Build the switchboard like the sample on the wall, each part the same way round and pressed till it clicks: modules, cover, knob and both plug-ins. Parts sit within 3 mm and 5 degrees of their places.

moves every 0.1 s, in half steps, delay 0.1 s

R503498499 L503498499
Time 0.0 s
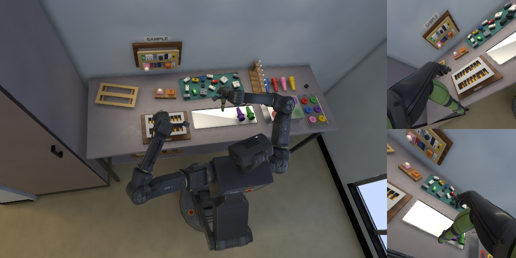C564 R569771425501600500483501599096t515488623i521606624m504606625r487607622l472604602e647744408 L493770381500600500516500401096t515512623i521394624m504394625r487393622l472396602e470755295

hold
Ri501500500r500489501l500498501
Ri502500500m501500500r500458494l502476507
Ri502500500m502500500r502437467l506446496
Rm502500500r503451448l507440468
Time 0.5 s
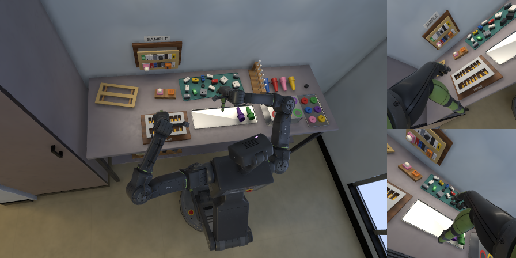C564 R569771425501600499483501599096t515488623i523605624m505606625r487575620l473588608e647744408 L493770381500600500516500401096t515512623i521394624m504394625r487393622l472396602e470755295

Rl505463455
Rl501490466
Rl500500486
Rr500500495l500501494
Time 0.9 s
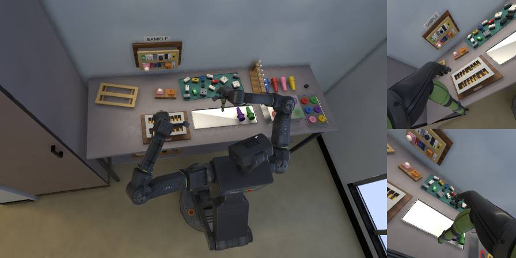C564 R569771425501600500483501599096t515488623i523606624m506606625r490540571l478538564e647744408 L493770381500600500516500401096t515512623i521394624m504394625r487393622l472396602e470755295

B500502504
Rr500500498 B501506515
Rr500500499 B502511530
B503517544
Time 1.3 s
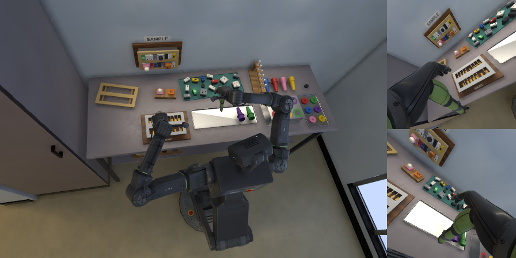C564 R565771424501600499480501598096t515488623i523606624m506606625r490540567l479539560e644744409 L490770378500600500519500402096t515512623i521394624m504394625r487393622l472396602e469755293

B503522555
B503525564
B504527570
B504528573
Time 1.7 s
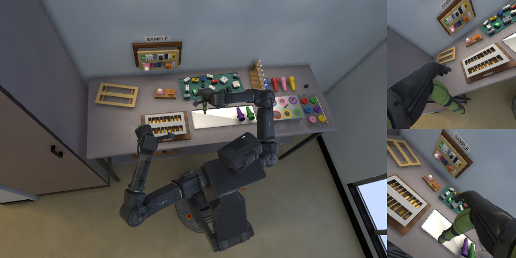C564 R541771419501600500466501594096t515488623i523606624m506606625r490540566l479539560e621744415 L474770363500600500533499406096t515512623i521394624m504394625r487393622l472396602e466755273

B504528572
B503527569
B503524561
B503520552
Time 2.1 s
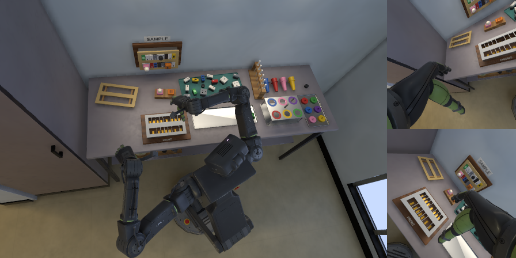C564 R506771403501600500445501583096t515488623i523606624m506606625r490540566l479539560e588744418 L454770332501600500555499416096t515512623i521394624m504394625r487393622l472396602e468755246

B502515540
B501510526
B501504511
hold
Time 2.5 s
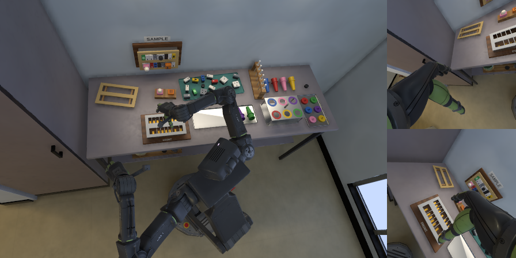C564 R492771392501600500436501577096t515488623i523606624m506606625r490540566l479539560e569744417 L448770316501600500563500423096t515512623i521394624m504394625r487393622l472396602e471755230

hold
hold
hold
hold
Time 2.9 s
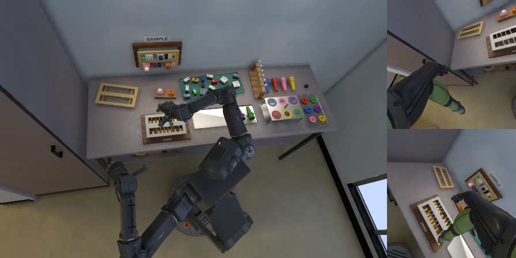C564 R493771393501600500436501577096t515488623i523606624m506606625r490540566l479539560e569744417 L449770317500600500563500422096t515512623i521394624m504394625r487393622l472396602e471755230

hold
hold
hold
hold
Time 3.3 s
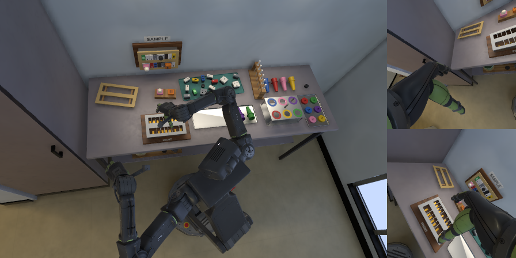C564 R492771393501600500436501577096t515488623i523606624m506606625r490540566l479539560e568744416 L448770317501600500563500422096t515512623i521394624m504394625r487393622l472396602e471755230

R502500501498500499500
R505502503494500499500
R509506505490500497500
R514508507488500498500
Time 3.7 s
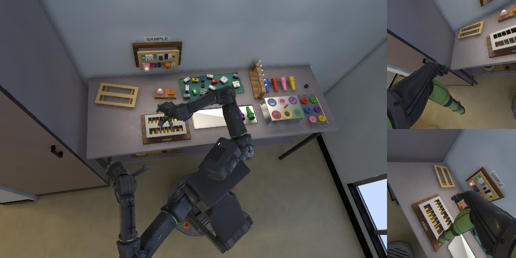C564 R493772393502600497436503577096t515488623i523606624m506606625r490540566l479539560e569744417 L448770317501600500563500422096t515512623i521394624m504394625r487393622l472396602e471755230

R517510511483502498500
R520512513478502495500
R522512514473502495500
R526514516471502496500
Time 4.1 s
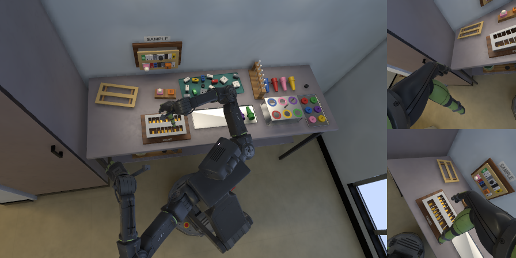C564 R496774395505598483437516576096t515488623i523606624m506606625r490540566l479539560e571748421 L448770317501600500563500422096t515512623i521394624m504394625r487393622l472396602e471755230

R529516517467502494500
R534516518463500494500
R537514519460502495500
R542514519457502496500
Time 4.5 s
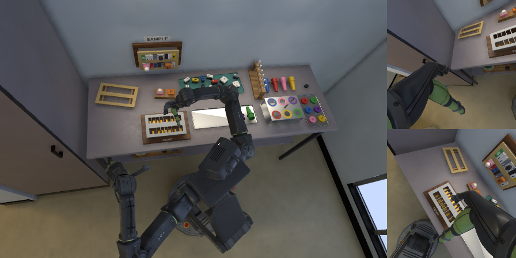C564 R503777397508591458439538570096t515488623i523606624m506606625r490540566l479539560e577756427 L448770317501600500563500422096t515512623i521394624m504394625r487393622l472396602e471755230

R545512521454502497500
R549510523449504498500
R554506526448504500500
R560502529445504501500
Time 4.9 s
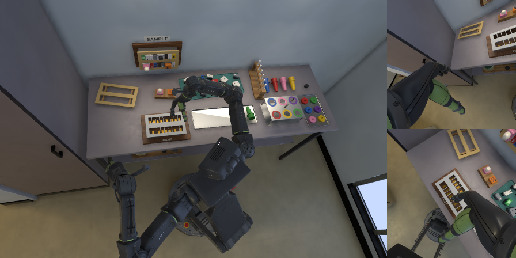C564 R512779400508570429442561554096t515488623i523606624m506606625r490540566l479539560e587767433 L448770317501600500563500422096t515512623i521394624m504394625r487393622l472396602e471755230

R565498531444506503500
R569494536444506505500
R574490540443508506500
R579484543444512509500
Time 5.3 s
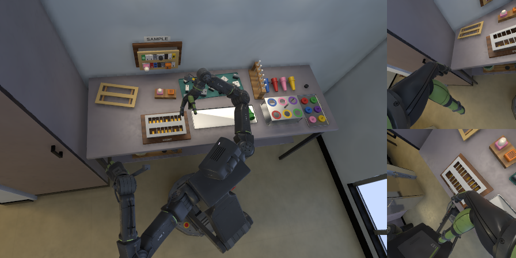C564 R526777406503535406442577527096t515488623i523606624m506606625r490540566l479539560e602780437 L448770317501600500563500422096t515512623i521394624m504394625r487393622l472396602e471755230

R583480548443514511500
R586474551441520510500
R581466556439528509500
R572460562437536504500e587530466
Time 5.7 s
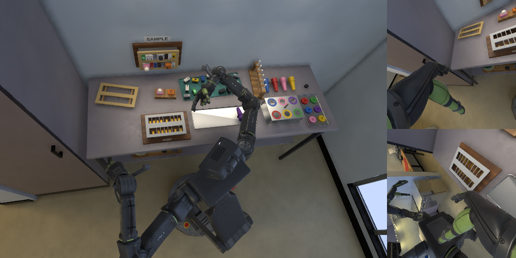C564 R541772415490497400438579504096t515488623i523606624m506606625r490540566l479539560e622791434 L448770317501600500563500422096t515512623i521394624m504394625r487393622l472396602e471755230

R558458571432542496500e580522463
R542458580423548487500e575514460
R526460588416552479500e569506459
R518468591414548475500e558498462
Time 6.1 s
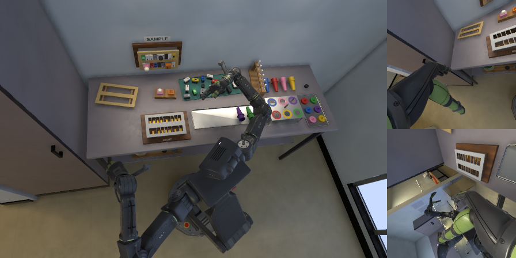C564 R553760434455446429439577481096t515488623i523606624m506606625r490540566l479539560e640795426 L449770317500600500563500422096t515512623i521394624m504394625r487393622l472396602e471755230

R513476592414542475500e546492468
R510484593413538477500e536488474
R513490592410536483500e534486473
R518496591408534486500e532482474
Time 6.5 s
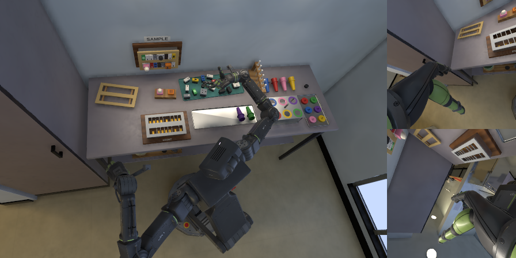C564 R554755454431430482442568455096t515488623i523606624m506606625r490540566l479539560e650794419 L449770317500600500563500422096t515512623i521394624m504394625r487393622l472396602e471755230

R522500588408532491500e525480477
R526506585407530497500e523476478
R528510580406528503500e522472480
R529512574408528508500
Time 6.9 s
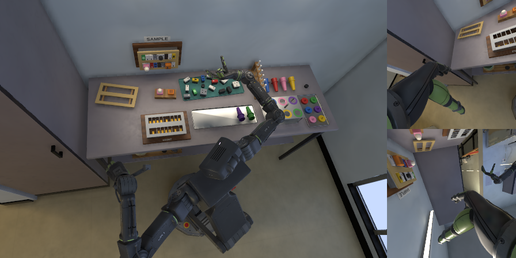C564 R560756478431449551431527433096t515488623i523606624m506606625r490540566l479539560e656790414 L449770317500600500563500422096t515512623i521394624m504394625r487393622l472396602e471755230

R529514569408528513500
R529516562409526518500e512464486 Le501500498
R528518555413526525500e509456487
R523522550410530530500e506456489
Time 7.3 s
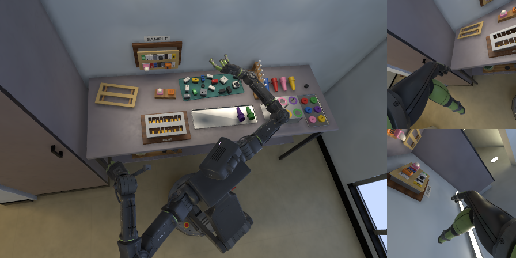C564 R567761493447489584419478446096t515488623i523606624m506606625r490540566l479539560e659783411 L449770317500600500563500422096t515512623i521394624m504394625r487393622l472396602e471755230

R520518544415530533500e497458496
R515518537423528536500e494460499
R510520532425530540500
R507520526431532541500e490466502
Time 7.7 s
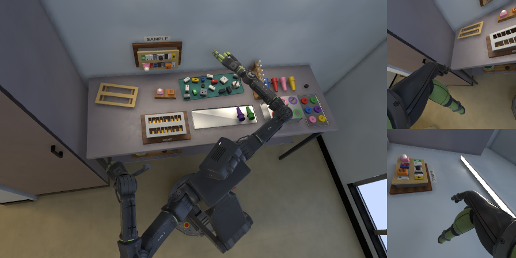C564 R572768503464534587423437493096t515488623i523606624m506606625r490540566l479539560e659774410 L449770317500600500563500422096t515512623i521394624m504394625r487393622l472396602e471755230

R502522522437532544500e487466504
R498522517440534546500e480462508
R494522515444536547500e477464510
R494524512448538548500e476470512
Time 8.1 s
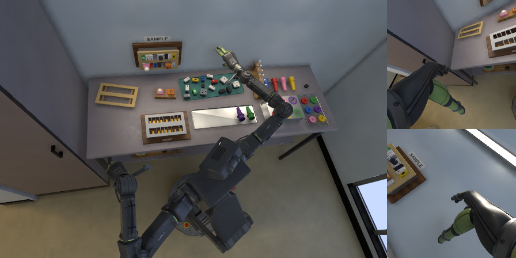C564 R572774507468562572451424544096t515488623i523606624m506606625r490540566l479539560e656766411 L449770317500600500563500422096t515512623i521394624m504394625r487393622l472396602e471755230

R494524511453542548500e472472515
R499524511458546546500e468470515
R503522511464550544500e464472517
R511518510468554540500e464474517
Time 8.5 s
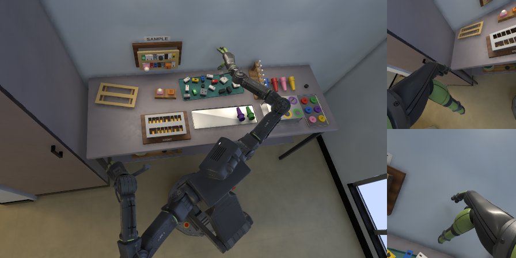C564 R572780509465573559497436577096t515488623i523606624m506606625r490540566l479539560e650759414 L449770317500600500563500422096t515512623i521394624m504394625r487393622l472396602e471755230

R520514506474554532500e464478517
R529512501480552521500e468480513
R538506497483550511500e472482510
R542502493483548507500e476484508
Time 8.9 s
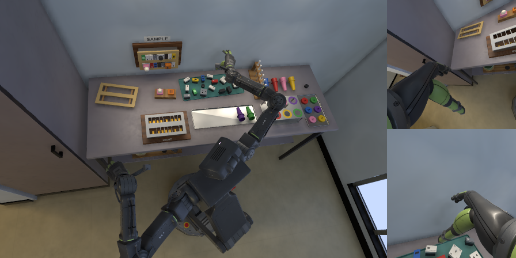C564 R577784510473577558540454579096t515488623i523606624m506606625r490540566l479539560e643755417 L449770317500600500563500422096t515512623i521394624m504394625r487393622l472396602e471755230

R545500487481544502500e478488509
R549496485481542497500e481490506
R551496479479540496500e482490504
R553496476478538495500e485492503
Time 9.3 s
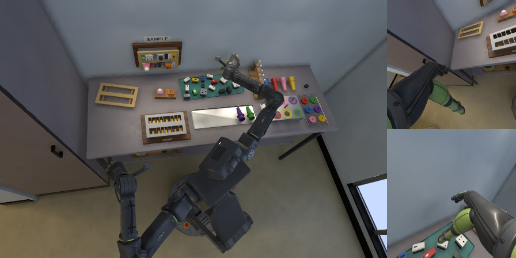C564 R588784507491584554565464567096t515488623i523606624m506606625r490540566l479539560e638752419 L449770317500600500563500422096t515512623i521394624m504394625r487393622l472396602e471755230

R552494473476534494500e489494503
R553496471474532498500e492496503
R553496471473532500500e495496502
R553496471472530501500e496500503
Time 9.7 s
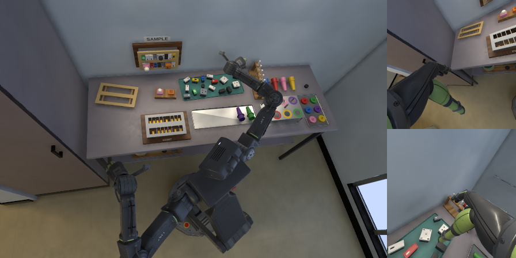C564 R600783501505592538580474554096t515488623i523606624m506606625r490540566l479539560e636751419 L449770317500600500563500422096t515512623i521394624m504394625r487393622l472396602e471755230

R551498470473528504500e499502502
R548502473474526507500e502504501
R542500476476522508500e502504501
R535500480479518510500
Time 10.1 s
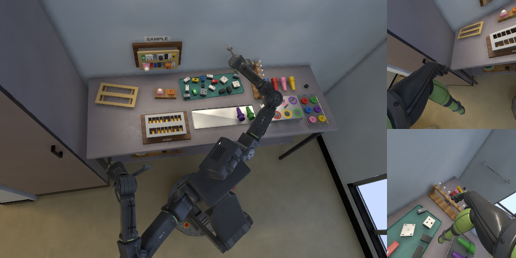C564 R611783494507598518591486540096t515488623i523606624m506606625r490540566l479539560e636751420 L449770317500600500563500422096t515512623i521394624m504394625r487393622l472396602e471755230

R530502482483516507500
R524500483486512506500
R518500487487510507500
R514498489490508506500
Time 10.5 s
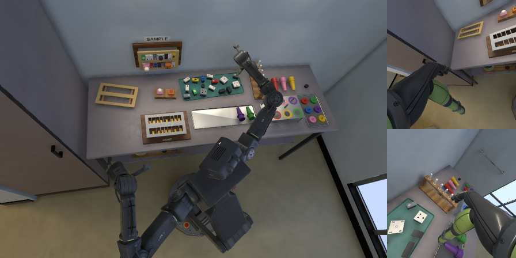C564 R616784490503600506595495532096t515488623i523606624m506606625r490540566l479539560e637752420 L449770317500600500563500422096t515512623i521394624m504394625r487393622l472396602e471755230

R511500492494506503500
R507500495495504502500
hold
hold
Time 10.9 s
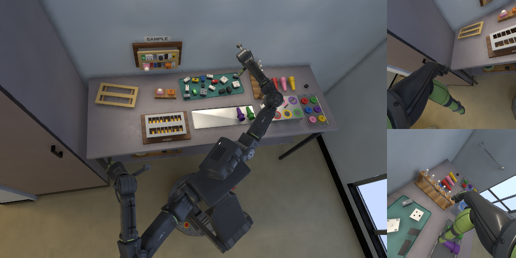C564 R619784488500600500596500527096t515488623i523606624m506606625r490540566l479539560e637752420 L449770317500600500563500422096t515512623i521394624m504394625r487393622l472396602e471755230

hold
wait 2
R498496499
hold
hold
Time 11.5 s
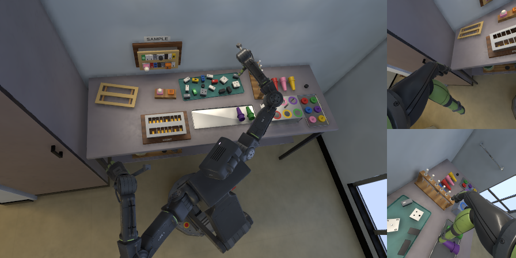C564 R618784488500600500596500528096t515488623i523606624m506606625r490540566l479539560e637752420 L449770317500600500563500422096t515512623i521394624m504394625r487393622l472396602e471755230

hold
R500488500t500509501i500488501m500491500
R500474500t500512501i500485501m500488500
R498446499t500514501i500487500m500488500e477460488
R499426497t500512500i501489500m500488500e465440480
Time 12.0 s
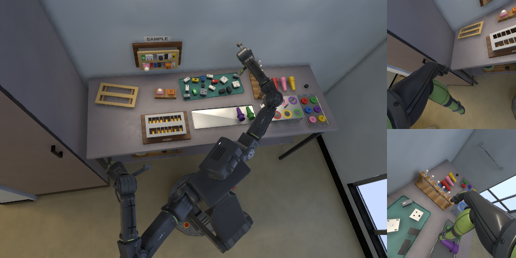C564 R619781488500600500596500528086t515496624i523594626m506598625r490540566l479539560e636751419 L449770317500600500563500422096t515512623i521394624m504394625r487393622l472396602e471755230

R499442497t500511500i501495500m500488500e474456484
Rt500505500i500495500m500495500
Rt500504500i500497500m500495500
Rt500509500i499494500m500496500r500501499l500500499
